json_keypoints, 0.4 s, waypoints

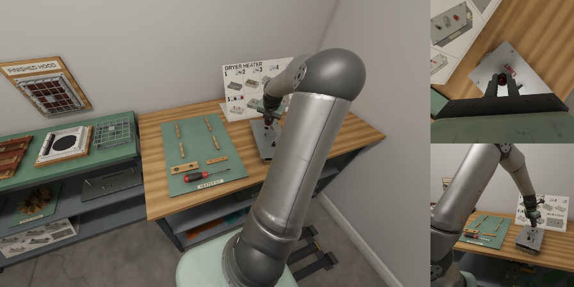R 511 -351 103, 21 -29 -93, -81 -58 0, 18. Camera 6 122 641, 63 -24 -74, -35 -94 0
{"arm": {"points": [485.7, -316.6, 215.4, 526.3, -340.2, 103.3, 495.1, -362.4, 103.2]}}

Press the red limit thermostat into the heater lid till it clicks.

{"arm": {"points": [486.6, -319.7, 201.9, 519.3, -348.9, 89.8, 502.9, -360.3, 89.8]}}
